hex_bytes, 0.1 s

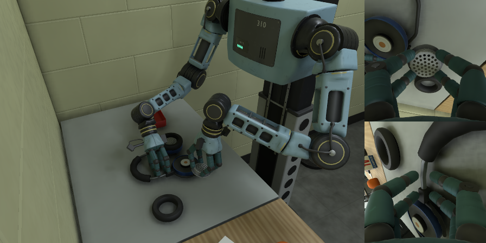R -93 684 700, 30 71 -64, -30 71 64, 15, tips 19 -17 131, 19 14 130, -19 14 130, -19 -18 131. L 44 622 655, -19 98 -5, 65 9 -76, 28, tips 19 22 130, 19 -22 130, -19 -22 130, -19 23 130. Base. Camera 705, -2 56 83, 100 3 0

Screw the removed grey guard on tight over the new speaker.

800809813800800800EB180081F8038007F37FD8007F37FE8008118028327098327C2889747E0E800800800800800800800800800800800800800800800
